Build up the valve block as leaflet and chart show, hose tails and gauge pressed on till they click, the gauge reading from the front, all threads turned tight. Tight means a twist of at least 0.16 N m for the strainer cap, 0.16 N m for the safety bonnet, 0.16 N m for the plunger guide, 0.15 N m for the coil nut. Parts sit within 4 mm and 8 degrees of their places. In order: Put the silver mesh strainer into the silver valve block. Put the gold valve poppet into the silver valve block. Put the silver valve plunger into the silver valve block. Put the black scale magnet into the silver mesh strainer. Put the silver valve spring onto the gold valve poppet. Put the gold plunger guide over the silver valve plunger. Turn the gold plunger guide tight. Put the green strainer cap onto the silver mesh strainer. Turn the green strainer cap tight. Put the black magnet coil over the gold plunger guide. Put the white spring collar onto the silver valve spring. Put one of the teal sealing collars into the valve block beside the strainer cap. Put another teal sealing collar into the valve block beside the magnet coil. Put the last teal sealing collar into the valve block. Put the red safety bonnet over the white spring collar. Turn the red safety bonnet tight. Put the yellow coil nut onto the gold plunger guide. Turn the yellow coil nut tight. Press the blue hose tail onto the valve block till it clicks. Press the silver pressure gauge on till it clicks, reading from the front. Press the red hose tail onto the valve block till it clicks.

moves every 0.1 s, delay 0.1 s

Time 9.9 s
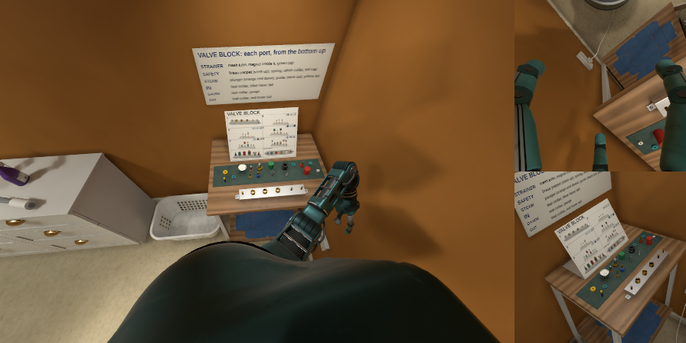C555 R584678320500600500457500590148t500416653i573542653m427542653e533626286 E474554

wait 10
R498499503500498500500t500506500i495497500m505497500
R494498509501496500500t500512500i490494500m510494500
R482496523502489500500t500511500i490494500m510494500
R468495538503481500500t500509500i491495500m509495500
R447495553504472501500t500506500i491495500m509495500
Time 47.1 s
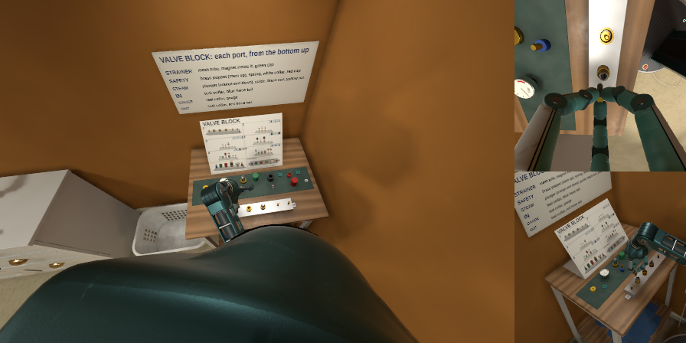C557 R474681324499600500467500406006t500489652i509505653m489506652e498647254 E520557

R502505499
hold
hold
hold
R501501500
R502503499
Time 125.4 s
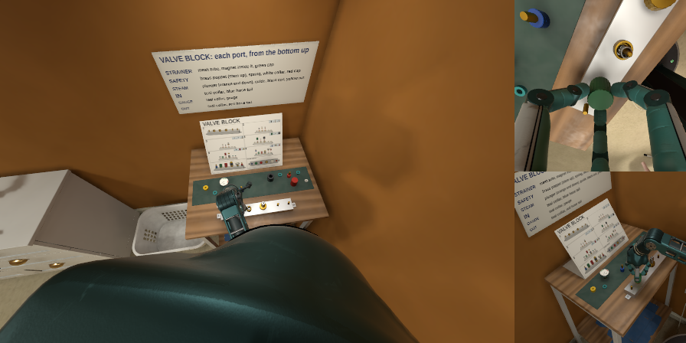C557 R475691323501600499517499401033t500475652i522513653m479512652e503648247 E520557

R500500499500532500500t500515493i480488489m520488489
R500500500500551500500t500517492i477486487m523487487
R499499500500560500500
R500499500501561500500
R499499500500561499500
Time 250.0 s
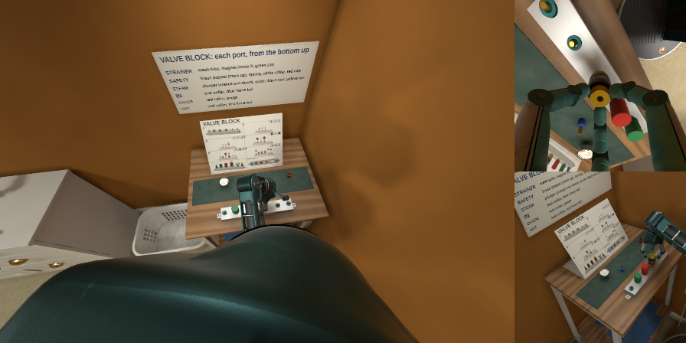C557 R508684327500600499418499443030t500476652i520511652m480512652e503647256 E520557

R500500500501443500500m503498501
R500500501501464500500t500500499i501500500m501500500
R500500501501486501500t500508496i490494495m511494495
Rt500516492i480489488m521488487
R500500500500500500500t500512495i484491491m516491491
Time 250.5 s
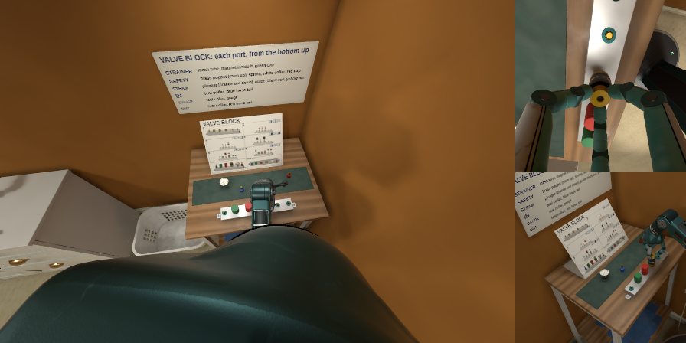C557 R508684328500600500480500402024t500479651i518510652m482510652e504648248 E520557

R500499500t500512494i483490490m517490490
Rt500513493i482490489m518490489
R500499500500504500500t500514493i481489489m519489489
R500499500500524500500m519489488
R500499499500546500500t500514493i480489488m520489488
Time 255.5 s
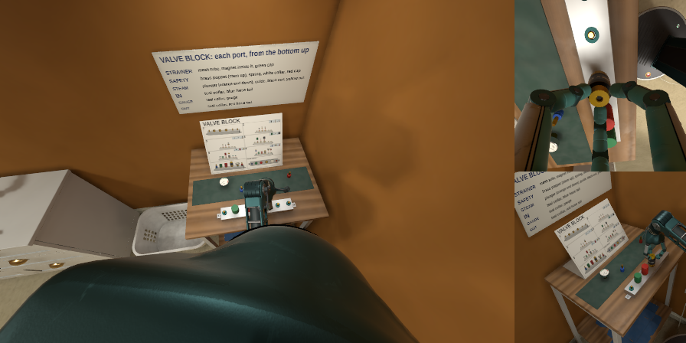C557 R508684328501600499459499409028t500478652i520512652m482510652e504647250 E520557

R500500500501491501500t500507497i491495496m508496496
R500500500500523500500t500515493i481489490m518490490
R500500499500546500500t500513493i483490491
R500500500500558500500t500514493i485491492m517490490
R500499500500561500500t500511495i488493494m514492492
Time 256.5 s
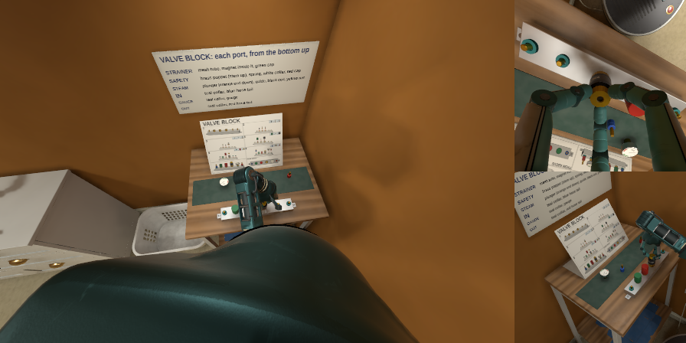C557 R508684327501600500400501494025t500479652i518510651m482510652e501645263 E520557

Ri502501500
R500500500499496500500
R500501501499476500500t500498500m498501500
R499501500500454501500i502501501m497502500
R500500499500441501500
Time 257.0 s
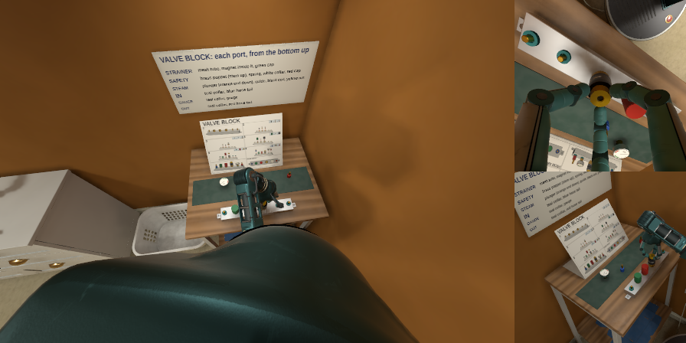C557 R508684328500600499402500482030t500476652i520512651m480511652e501645262 E520557

R501499498501439500500t500502500i500500501m502499500
R501500499501438500500t500504501i497499501
R500500500501442500500
R500500502501463500500t500502500i496498500m503498500
R500500501501491501500i499499500m501499501
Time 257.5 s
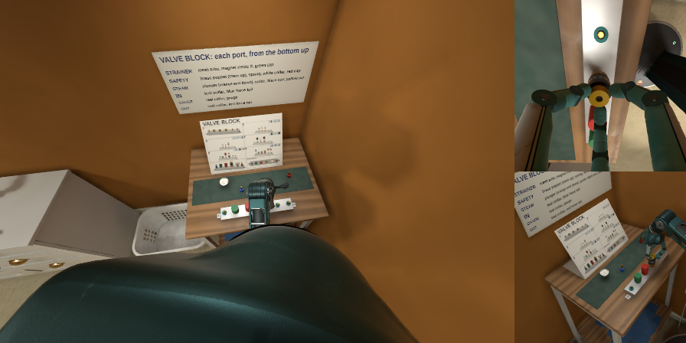C557 R508684328501600499474499403028t500478653i519511653m481511652e504647249 E520557

R500500500500523501500t500508497i491495496m508495497
R500500499500546500500t500516492i481489489m519489489
R500500500500558499500t500524488i473485482m527484481
R500500500500561499500t500518491i480489487m521488487
R500499500500561499500t500506498i494496497m507496497
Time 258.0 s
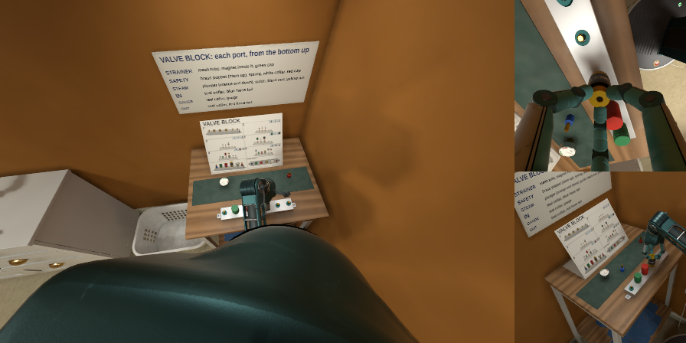C557 R508685327500600499424499435020t500481652i515509651m484509651e504647252 E520557

R500499500500557500500t500498501i501501501m499501501
R501499500500536500500i502501501m498501501
R501499500500509500500t500497500i502501500m498501500
R500500500499477500500i502501500m498501500
R500500500499454500500t500497500i503502500m497502500
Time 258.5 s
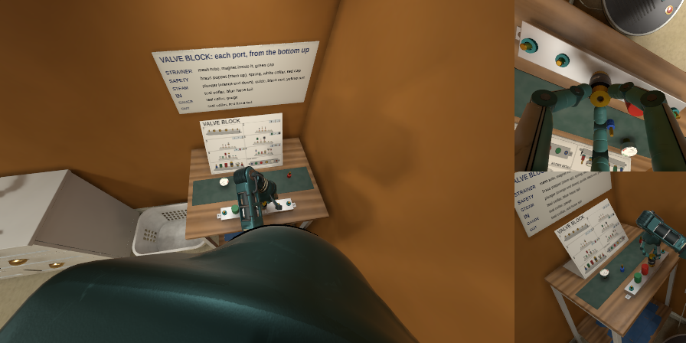C557 R508684327500600500401500488027t500478652i518510652m481511652e501645263 E520557

R500500499500442500500
R500500499501439500500t500503500i498499500m503499500
R500500500501439501500t500505500i496498500
R500500500501443501500t500505500m504497500
R500499501501464501500t500502499i498499499m503498499
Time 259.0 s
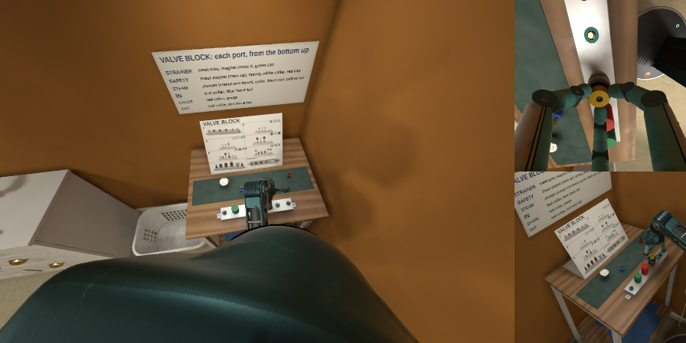C557 R508685327500600499458499409025t500479653i518510652m482511652e504647251 E520557

R500500501501490500500t500509495i489494494m511493494
R499500500501522500500t500517491i480488487m521488487
R499500500500547500500t500515492i482490489m519489488
R499499500500559500500t500515492i482489489m519489488
R499499500500561499500t500512494i485491492m516491491
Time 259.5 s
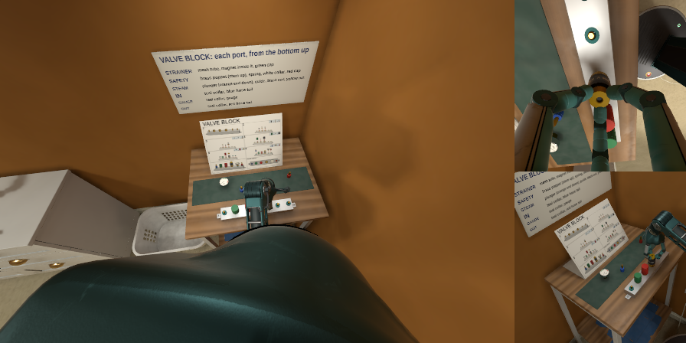C557 R508685327500600499449499414021t500481651i516509651m484509651e504647250 E520557

R500499501500561499500t500504499i495497498m506497498
R500499501500558499500t500499500i501500500m499500500
R500499501500537499500t500498500i501501500
R500499501500510499500t500498500i501501500m499501500
R500499500500478500500t500498500i501501500m498501500
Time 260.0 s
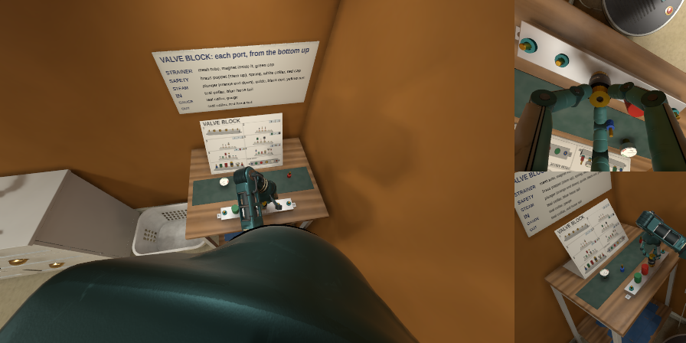C557 R508685327500600500400500492025t500478652i518510652m482510652e501645263 E520557

R500500499499454501500t500498500i501501499
R501500499500442500500t500498500i501501499m498501500
R501500499500440500500t500502501i499500501m501499501
R500500499501440500500t500503501m503498501
R500500500501444501500t500504500
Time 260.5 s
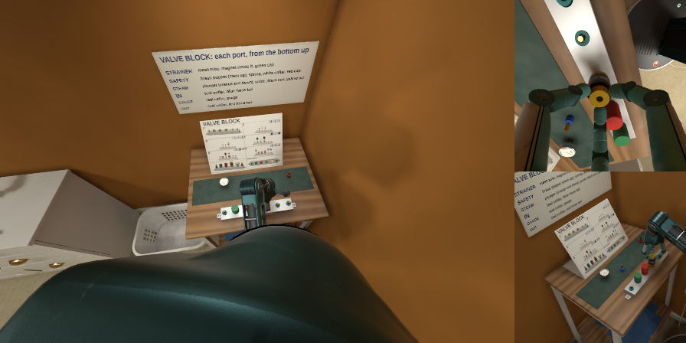C557 R508685328500600499432499427029t500476652i519511651m480511652e503647253 E520557

R500500501501464501500t500501499i500500501m501499499
R500500500501491500500t500509496i490494495m511494494
R500500499500522500500t500516492i480488488m521488487
R500500499500546500500
R500499500500559500500t500516492m521488487
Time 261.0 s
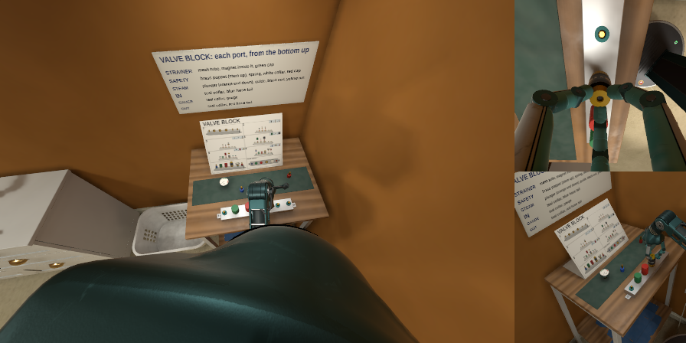C557 R508685327500600500458500409021t500481651i516509651m484509652e504647248 E520557

R500499500500561500500t500518491i479488487m523487486
R500499500500561500500t500520490i477486485m525485483
R500499499500556499500t500521489i475486483m526485482
R500499499500536499500
R500499499499515500500
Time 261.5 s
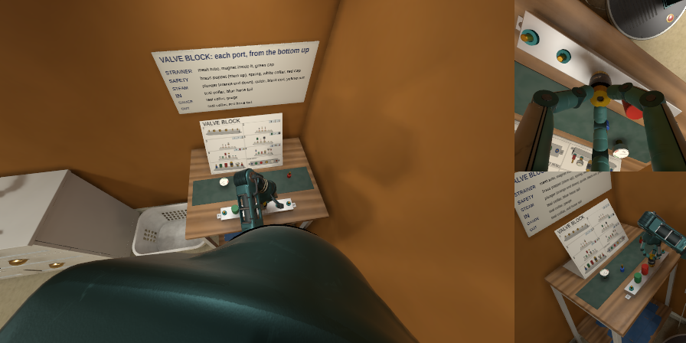C558 R508685327500600501401500489020t500482651i516509651m484509651e501646261 E520557

Rt500518491i478487486m523486485
Rt500514493i483490490m518489489
Rt500511495i486492493m515491492
R500499499500499500500t500504499i495497498m506497498
R500499499500498500500t500499500i501500500m499500500
R500499499500497500500
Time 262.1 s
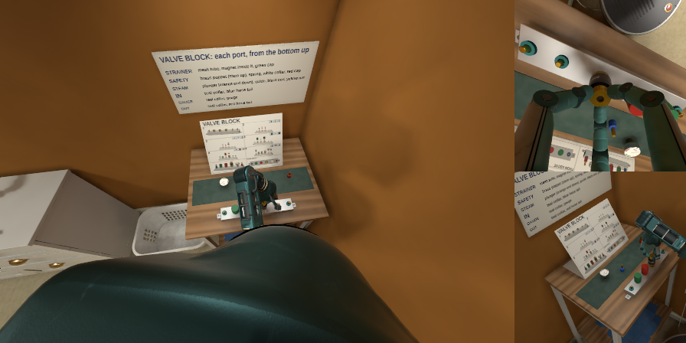C557 R508685327500600500400500495022t500481652i517510652m484510652e501645264 E520557

R500500499500493500500t500499499i501501499m499501499
R500500499500475500500t500498499i502501499m499501499
R500500500500454501500t500497500i503502500m498501500
R500500499500443501500i502501500m498501500
R500500499501440500500t500500501i500500501m501500501
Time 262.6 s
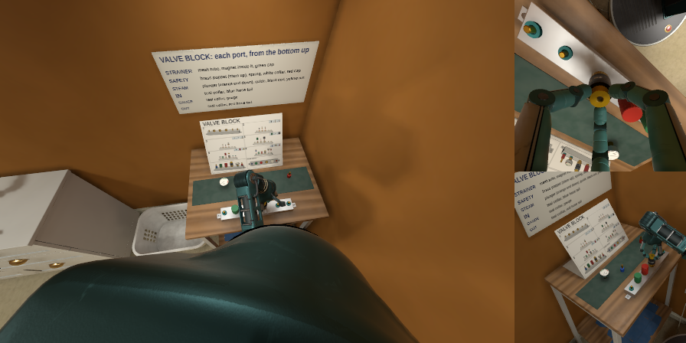C557 R508685327500600499408499461028t500478651i519511651m481511652e502646258 E520557

R500499500501440500500t500502501i498499501m503498501
R501499501501444500500t500503501
R501500501501464501500t500504501i497498501m503498500
R500500500501491501500t500502499i497499499m504498498
R500500500500523500500t500510495i488493493m514492492
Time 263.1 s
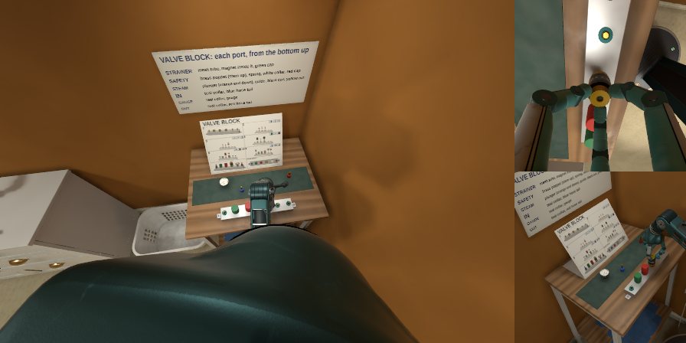C557 R508685328500600499477500403025t500479653i518511652m482510653e504648248 E520557

R500500499500546500500t500514492i482490489m520489488
R500500500500558500500t500516492i482490489m520488488
R500499500500561499500t500512494i486492492m517490491
R500499500500561499500t500504499i495497498m506497498
R500499501500557499500t500499500i501501500m499500500
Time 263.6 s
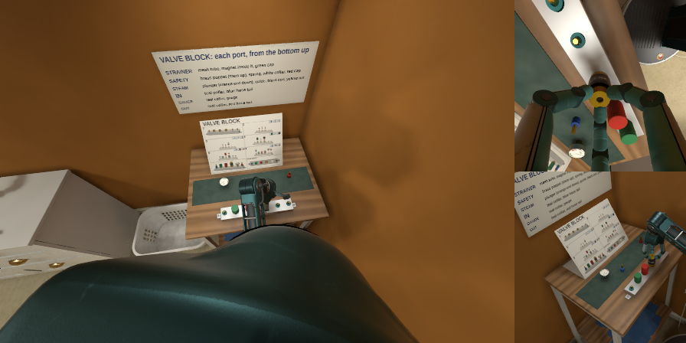C557 R508685327499600500418499443021t500480651i516509651m484509652e503647255 E520557

R500499501500536499500t500498500i502501500m499501500
R500499500500509500500t500498500i502501500m498501500
R500500500499477501500t500497500i502501500m498501500
R500500500499453501500t500497500i502501500m497501500
R500500499500441500500
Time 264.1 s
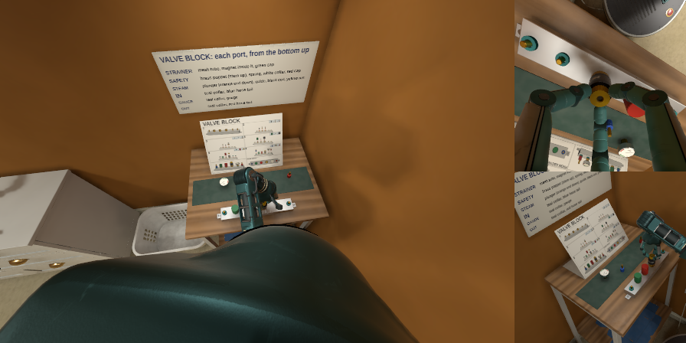C557 R508685327500600500402500481027t500477652i519511651m481511652e501646261 E520557

R500500499501440500500t500502501i499500501m502499500
R500500499501439500500t500504501i498499501m504498500
R500500500501443500500i497498501
R500500501501464501500t500501500i499500500m501500500
R500500501501491501500t500509495i490494494m511494494
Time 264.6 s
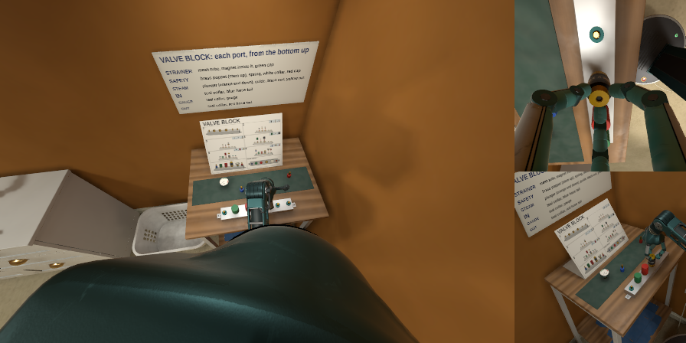C557 R508685327501600499459499409027t500477653i519511652m482510653e504647249 E520557

R500500500501522500500t500517491i480489488m521488487
R500500500500546500500
R500499500500558500500t500516493m520488488
R500499500500561500500t500513494i485492492m516491491
R500499500500561499500t500504498i495497497m506497497
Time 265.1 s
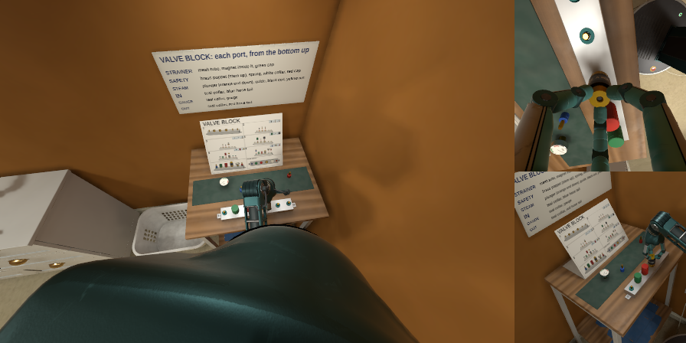C557 R508685327500600499432499427021t500480651i516509651m484509651e504647252 E520557

R501499500500557499500t500499500i501500500m499500500
R501499500500536499500t500499500i501501500m499501500
R501499500500509500500t500498500i501501500m499501500
R500499500499477500500t500497500i501501500m499501500
R500500499499453500500i502501500m498501500
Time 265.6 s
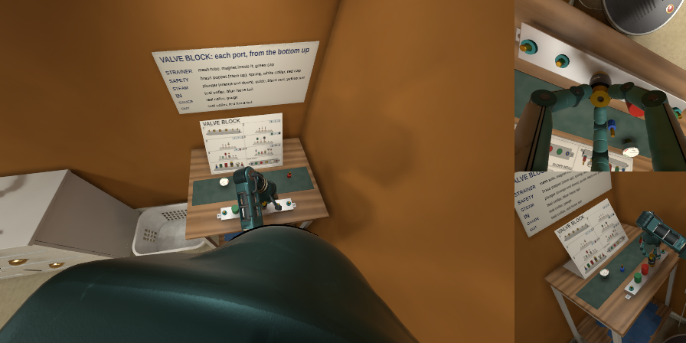C557 R508685327500600500400500492026t500479652i518510651m481511652e501645263 E520557

R500500499500441500500
R500500499500439501500t500501501i500500501m501499501
R500500500500439501500t500503501i498499501m503498501
R500500501501443501500t500504500
R500499501502464501500t500501500i499500500m501499499
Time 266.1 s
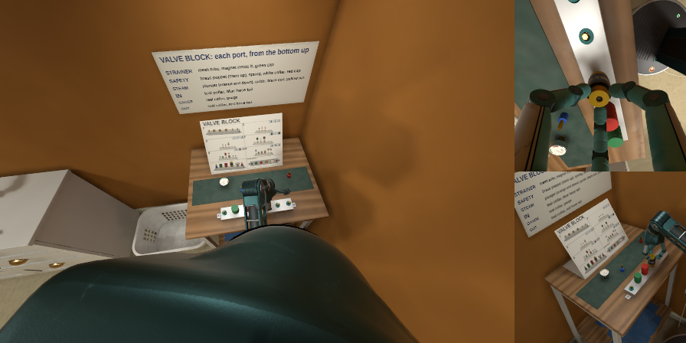C557 R508685327500600498440499420029t500477652i520511652m480511652e504647251 E520557

R500499500502491500500t500507497i492495496m509495495
R500500500500523500500t500516492i481489489m520489488
R499500500500546500500t500523488i473484482m528484481
R499500500500558500500t500517492i481489489m521488488
R500499500501561500500t500517492i480489488m522487487
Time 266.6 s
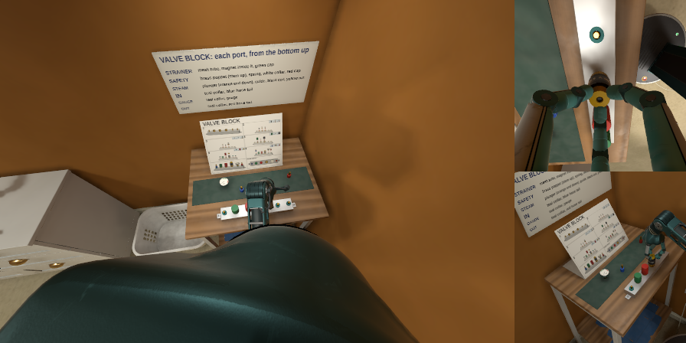C557 R508685327500600499458499409021t500480651i516509651m484509651e504647250 E520557

R500499501500561499500t500519490i478487485m524486484
R500499501500557499500t500521488i475486483m527484481
R500499501500537499500m527484482
R501499500499516500500i476486484m525485483
R502499499499504500500
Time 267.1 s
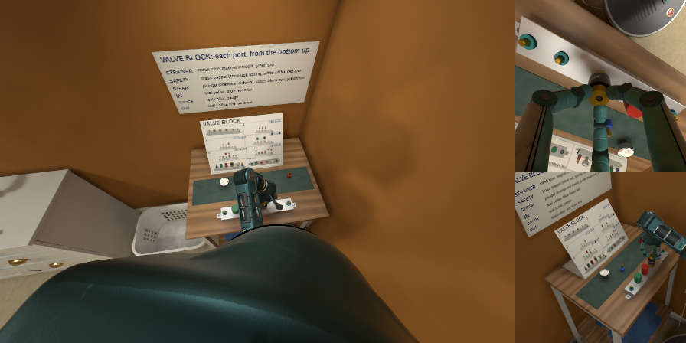C557 R508685327500600501400500491020t500480652i515509650m485508651e502645263 E520557

hold
R501500499500500500500
hold
hold
Ri477486485m523485484
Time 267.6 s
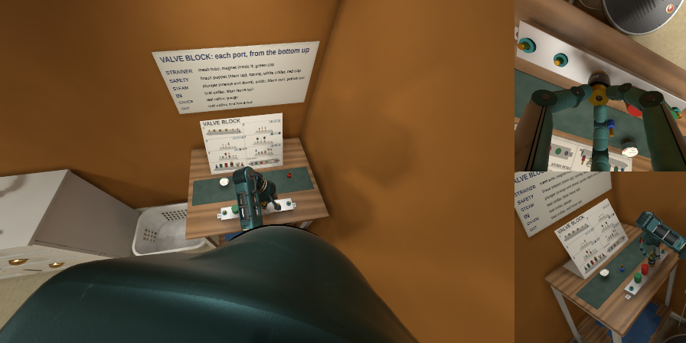C557 R508685328500600501400500492020t500479652i515509650m486508651e501645263 E520557

Rt500520490i480488487m520487486
R502499499t500508497i491495496m509494496
Rt500499500i500500501m500500501
R503499499499500500500t500499500i501500500m499500500
R503500500499497500500t500499499i501501499m499501499
R502500500500480500500t500498500i502501499m499500499
R501500500500458501500t500497500i502501499m499501499
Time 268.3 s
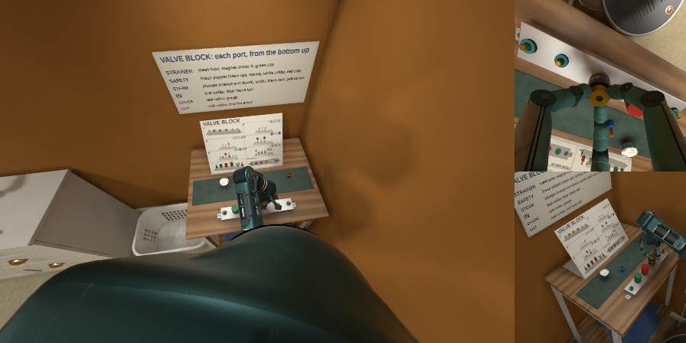C557 R508685328500600500400500491025t500478652i517510651m482510652e501645264 E520557

R501500499500443501500t500498500
R501500499500439500500t500500501i503502502m500500501
R500500499500440500500t500504501m502499501
R500500500501442500500m499501501
R500500501501460500500t500505500m498501500
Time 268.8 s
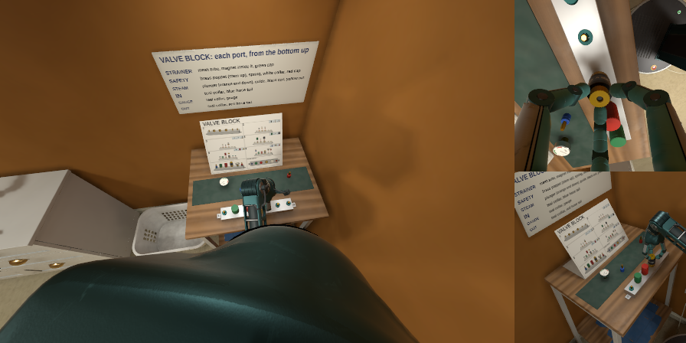C557 R508685328500600499446499416029t500476653i521512652m482511652e504647251 E520557

R500500501501484501500t500505498i492495497m507496497
R500500500500516501500t500513493i481489490m519489490
R500500499500542500500t500517491i477487487m524486487
R499500499500557499500t500515492i483490490m520488488
R499499500501561499500t500516491i482490489m523487486
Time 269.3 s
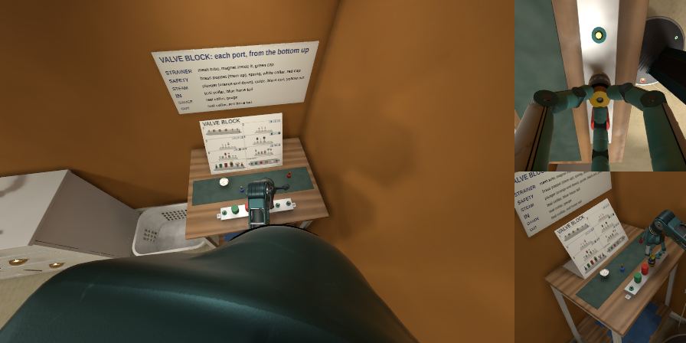C557 R508685327500600499453499412021t500481651i516509650m483510652e504647250 E520557

R501499501501562499500t500521489i481489488m523486485
R502500501500561500500t500524488i478487486m525485483
R501499500500543500500t500522489i477486485m525484483
R501499500499520499500i477486485m526484482
Ri477486485m525484482
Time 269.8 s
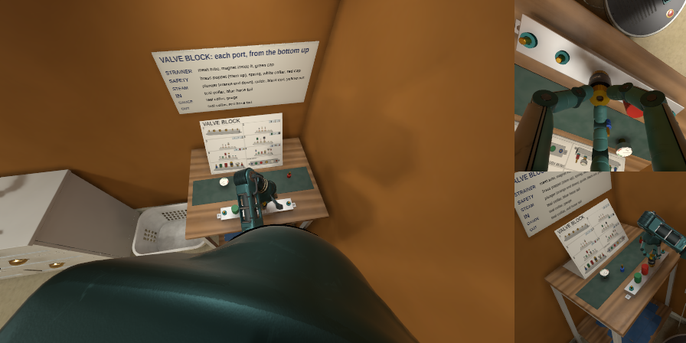C557 R508685328499600501401499486020t500481651i516509650m485509651e501645263 E520557

hold
Rt500518491i481488488m521486486
Rt500508497i492495496m509494495
Rt500499500i500500501m500500501
Rt500499500i501501500m499500500
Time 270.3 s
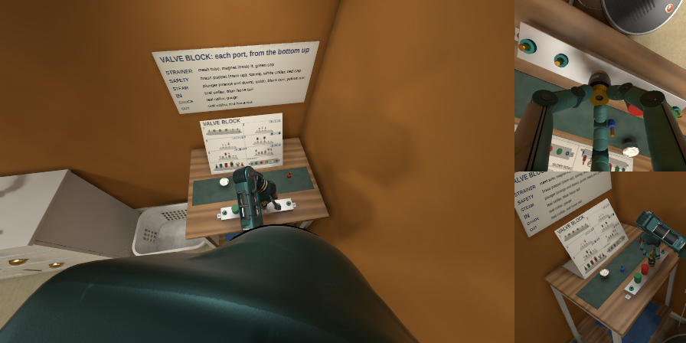C557 R508685328500600500400500493020t500480652i516509650m485509651e501645264 E520557

Rt500499500i501501500m499500500
Rt500498500i502501500m499500499
Rt500497500i503502500m499501499
Ri503501499
Ri501501499m500500498
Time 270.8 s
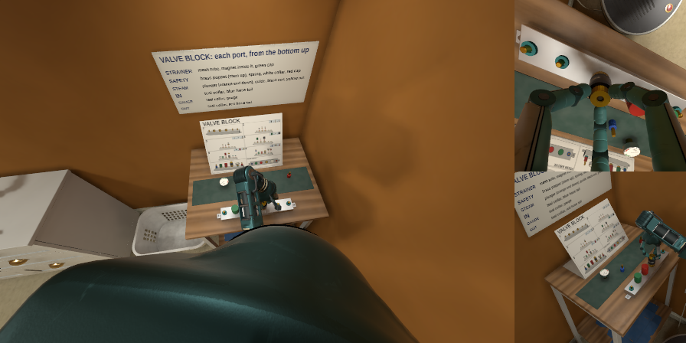C557 R508685327500600500400500494028t500477652i519511651m481511652e501645264 E520557

Ri499500500m500500499
hold
R500494500500498500500
R500487500500496500500t500501500i502501502m499501501
R499484500500495500500t500504500i499499501m502499501
R499487501500495500500i498499501
